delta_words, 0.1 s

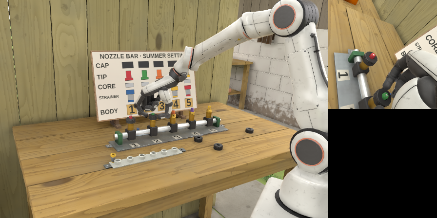R -27 378 1114, -2 100 2, -98 -2 18, 21, tips 24 36 154, 24 96 156, 9 61 106, -14 57 94, -30 55 84. Base. Camera 467, 1 29 96, 100 -5 0

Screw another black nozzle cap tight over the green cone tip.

R left 1 down 1 tipnear 1 ccw 18 close 1t499500500m500500499r500500500l500500500 B500500500
